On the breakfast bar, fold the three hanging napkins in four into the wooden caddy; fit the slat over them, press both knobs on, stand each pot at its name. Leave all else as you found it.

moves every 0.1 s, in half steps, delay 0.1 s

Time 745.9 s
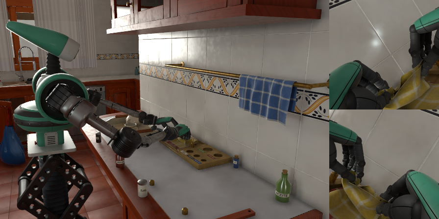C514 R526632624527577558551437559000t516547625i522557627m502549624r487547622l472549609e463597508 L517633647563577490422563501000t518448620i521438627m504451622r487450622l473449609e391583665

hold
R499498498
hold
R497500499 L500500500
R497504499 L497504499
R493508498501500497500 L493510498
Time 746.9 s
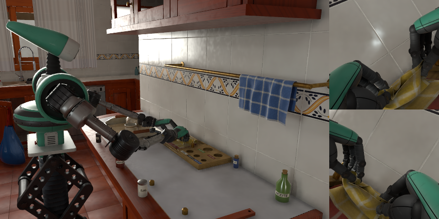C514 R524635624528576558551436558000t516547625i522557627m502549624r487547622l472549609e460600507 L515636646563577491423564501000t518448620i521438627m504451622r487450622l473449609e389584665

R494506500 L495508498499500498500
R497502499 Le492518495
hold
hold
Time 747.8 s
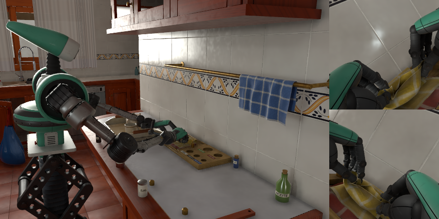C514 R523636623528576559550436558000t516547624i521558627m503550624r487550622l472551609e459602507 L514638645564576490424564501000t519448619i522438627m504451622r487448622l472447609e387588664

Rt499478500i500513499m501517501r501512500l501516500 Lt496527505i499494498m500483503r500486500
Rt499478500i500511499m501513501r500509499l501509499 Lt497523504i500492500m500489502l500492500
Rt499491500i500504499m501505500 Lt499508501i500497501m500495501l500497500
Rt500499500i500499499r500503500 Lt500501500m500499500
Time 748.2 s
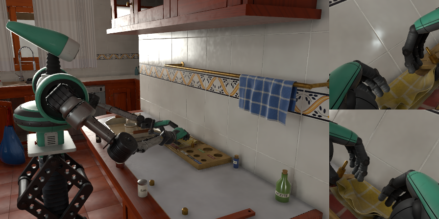C514 R523636623528576559550436558028t515525624i521569626m504568625r487566621l472569609e459602507 L514638645564576490424564501028t515475625i521432625m504432625r487433622l472431609e387588664

Rm500499500
Ri500499500
Lt500499500
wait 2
R495496498 L497494497500502500500
R490490495 L491490493
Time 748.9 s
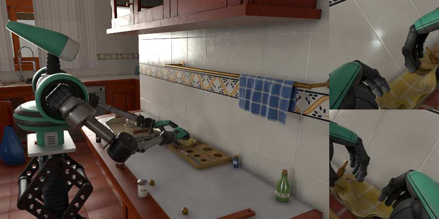C514 R523636623528576559550436558026t515526624i521568625m504567625r488568622l472569609e459602507 L514638645564576490423564501027t515474624i521433626m504432625r487433622l472430609e387588664

R481480490 L481480490
R474474486l500501500 L474470488r500499500
R471470485 L471466485
R470468488m500501500r500501500 L470468483t500501500i500499499l500499500
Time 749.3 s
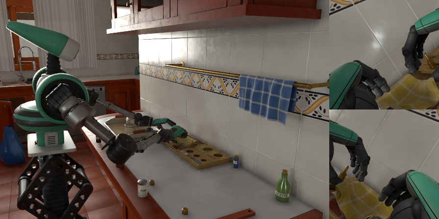C514 R519632621528576559551436558026t515526624i521568625m504567625r488568622l472570609e458602503 L510633643564576490424564501026t515474624i521433626m504432625r487432622l472430609e386582668

R472466487e506486470 L471468485
R474466486t500499500i500501500 L474466486i500499500
R476464488 L474464488
R477464489 L476466488
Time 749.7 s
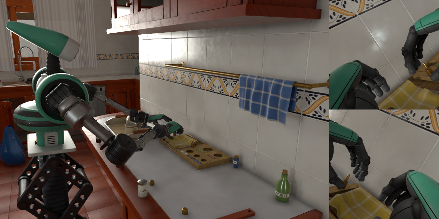C514 R513625618529576559550436558027t515526624i521568625m504568625r488569622l472570609e459600496 L504626640564576490424564501028t515475624i521432625m504432625r487432622l473429609e382575673

R482472492 L482474492
R487482494 L489482493
L495492498
hold
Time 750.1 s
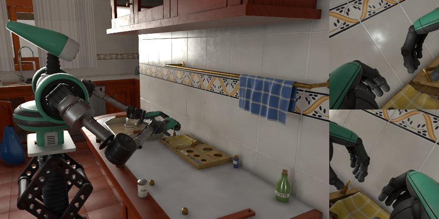C514 R509620617528576559550436558028t515525624i521568625m504568625r488569622l472570609e459599493 L501622639564576490423564501028t515475624i521432626m504432625r487432622l473429609e380570675

hold
hold
R501496497499504503500 L499496498497502503500
R502490493495508504500l501501500 L497490499491504505500m500499500r500499500
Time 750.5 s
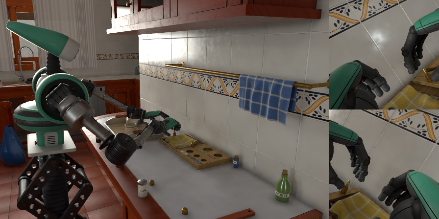C514 R510620617528576559551436558028t515525624i521568625m504568625r488569622l472570609e459598492 L501621639564576490423564501028t515475624i521432626m504432625r487432622l473429609e379569675

R505482485490516508500 L498482501483508511500
R509478479488522513500l500501500 L496476501474510516500
R511474477487524516500 L496472501471510519500e508454505
R510474475487524518500m500501500r500501500 L496474500471510519500t500501500i500499500l500499500e508454504
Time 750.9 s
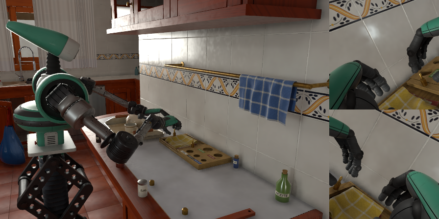C514 R511617613529582550562444555028t515525624i521568625m504568625r488569622l473571609e461596492 L500618638556579475418557497028t515475624i521432626m504431625r487431622l473429609e379566676

R510476475487522518500 L497474499473510519500
R512476476489518517500 L498474501473510519500
R509478479492516518500 L498476501474510516500
R511478479494514517500t500499500i500501500 L498476501476508515500m500499500
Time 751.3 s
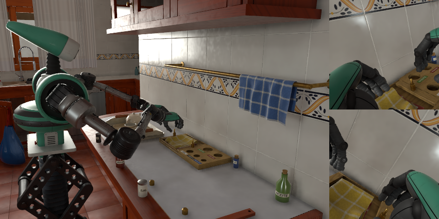C514 R513612607525589539576457549028t515525624i521568625m504569625r488570622l472571609e464593493 L499613638543579456411544492030t515475624i521431626m504431625r487431622l473429609e380559676

R511478479497512516500 L498480501478506515500e502502499
R511480479499510515500 L500480500478506515500e504512499
R511480479501506515500e507482489 L501482504480506514500e503514497
R512480481506504515500l500501500e505480485 L501480502481504511500r500499500l500499500e503512497
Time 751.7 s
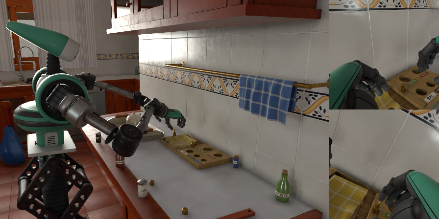C514 R515608603517592536584467543029t515524624i521569625m504569625r488570622l472571609e465590493 L498608637532574441406533490030t515475624i521431626m504430625r487431622l473429609e381559676

R512482481508502516500 L501482502482504509500e503512497
R512484481509498518500 L501486502482502509500e501516497
R512484481512496521500 L503484501482500509500e501518497
R513486482515496524500 L503486501482500509500e503518497
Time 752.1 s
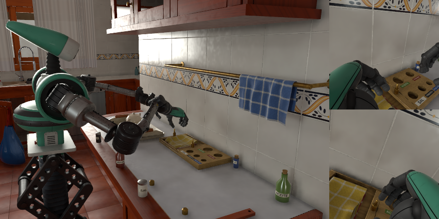C514 R517605599506591541588475541029t515524624i521569625m504569625r488570622l472572609e466586490 L498605637526568431404525488030t515475624i521431626m504430625r487430622l473428609e381561676

R513486482518494525500 L503486501482500509500e503516497
R515486482520492525500t500499500m500501500r500501500 L503488501482498509500t500501500i500499500e503516497
R513488482522492526500 L503486501481496507500e501516497
R513490484523492528500 L503488501481496507500e497520497
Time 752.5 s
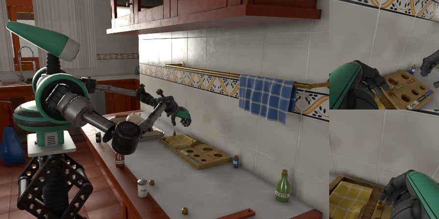C514 R519602596488584553589486543030t515524624i521569625m504570625r488570622l472572609e466585486 L499602637522560423403516485031t515476624i521430626m504430625r487430622l473428609e382565675

R513490484526492529500 L501488504483496506500e497522497
R513490484526490529500 L501490504483494506500e497522497
R513488484527490526500 L503488501481494505500e494520496
R512490485527490526500i500501500 L503488501481494505500m500499500e496520495
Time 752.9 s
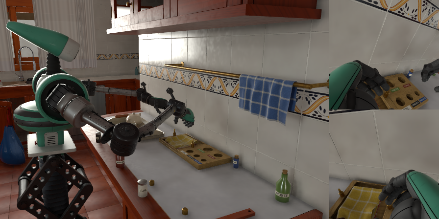C514 R521599593468569565588496547031t515524624i521569625m504570625r487571622l472572609e465585483 L500599637523550417403510479031t515476624i521430626m504430625r487430622l473428609e382569674

R512492485527492526500 L503488501481494505500e497516497
R513490484526492524500 L503488501481494505500e497516497
R513490484525494523500 L503488501480492503500e497520497
R513488484527494522500 L503486501482492503500e495518498
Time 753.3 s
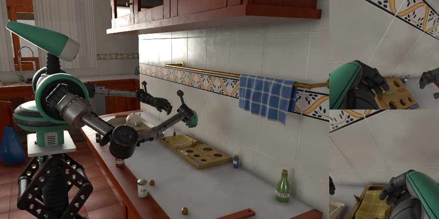C514 R523596590453548574585502552031t515524624i521570625m504570625r487571622l472572609e463589485 L500596637525539411403503474032t515476624i521430626m504429625r487430622l473428609e381573674

R513490484525496521500 L502488499480494503500e496518495
R513488484523496517500 L504486500480494503500e498520494
R515486482523500515500 L504484500479494501500e497522493
R515488482525502514500 L504486500478494498500e497528491
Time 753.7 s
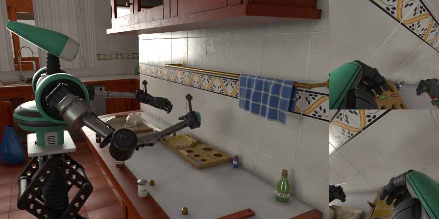C514 R526593587446527579583503556031t515524624i521570625m504570625r487571622l472572609e462592488 L501593637529527408405497469032t515476624i521430626m504429625r487430622l473428609e380577673

R518484480525504514500 L506484500476494494500e499536485
R518488480526504514500 L509486501475492490500e501548478
R522484479529506515500 L511484500472492487500e503558469
R522484479529508515500 L511484502470492483500e507564461
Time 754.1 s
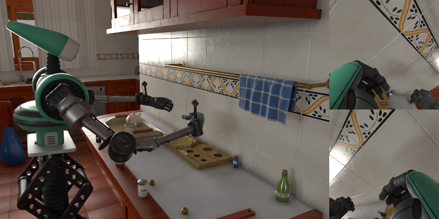C514 R530589583446507584584502554031t515524624i521570625m504570625r487571622l472572609e461596491 L503589637534509406406496465032t515476624i521430626m504429625r487430622l473428609e380584670

R524484478529510515500 L513486501470492481500e510566453
R522486479528510513500 L513488501470492481500e513564448
R518488485523508511500 L509490501475492486500e511548455
R511492489515504505500 L504494500484494491500e507530467
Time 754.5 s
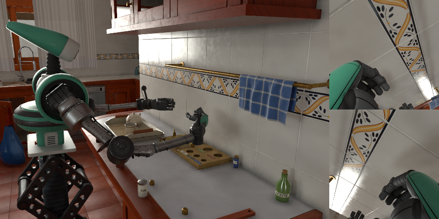C514 R535585579452484586588500548031t515524624i521570625m504570625r487571622l472572609e458600494 L506585637539485409408500461032t515476624i521430626m504429625r487430622l473428609e382597661

L503494501
hold
R500498500501500502500 L500500500499500498500
hold
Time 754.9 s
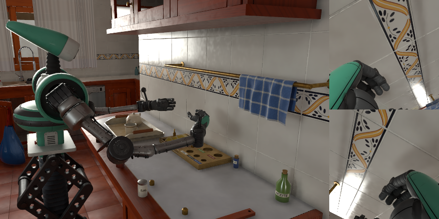C514 R536584578453479586588499547031t515524624i521570625m504570625r487571622l472572609e458601495 L507584637540480411409500459032t515476624i521430626m504429625r487430622l473428609e383601657

hold
hold
R498500501 B500497500
B500491500
B500484500
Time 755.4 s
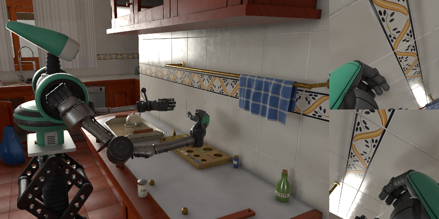C514 R536584578454479586588499547031t515524624i521570625m504570625r487571622l472572609e458601495 L507584637540479411409501459032t515476624i521430626m504429625r487430622l473428609e383601656

B500477500
L504498492 B500470500
B501464500
B501459500
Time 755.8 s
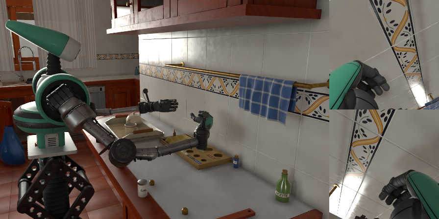C514 R540584570454479586588499547031t515524624i521570625m504570625r487571622l472572609e462601487 L511584629540479411409501459032t515476624i521430626m504429625r487430622l473428609e387601648

B501455500
B500450500
B500445500
B500441500
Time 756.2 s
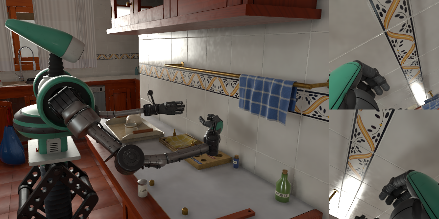C514 R549584553454479586588500547031t515524624i521570625m504570625r487571622l472572609e471601470 L520584613540479411409501459032t515476624i521430626m504429625r487430622l473428609e396601631

B501439500
B501438500
B501436501
B501436501
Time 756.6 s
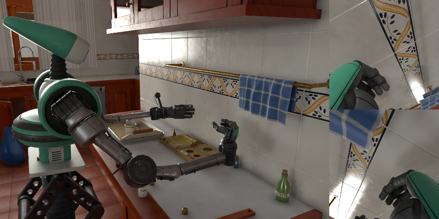C514 R560584530454479586588499547031t515524624i521570625m504570625r487571622l472572609e482601448 L531584589540479411409501459032t515476624i521430626m504429625r487430622l473428609e407601609

B501436500
B500437500
B500438500
B501442500
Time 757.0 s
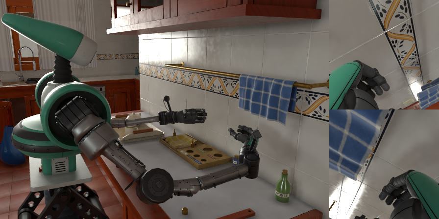C514 R572584507454479586588499547031t515524624i521570625m504570625r487571622l472572609e494601424 L543584566540479411409501459032t515476624i521430626m504429625r487430622l473428609e419601585

B501445500
B501449500
B500453500
B500458500
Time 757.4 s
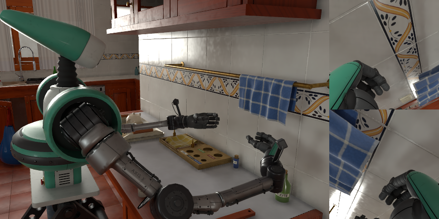C514 R583584486454479586588499547031t515524624i521570625m504570625r487571622l472572609e505601403 L554584545540479411409501459032t515476624i521430626m504429625r487430622l473428609e430601564

B500464500
B501470500
B500476500
B500483500
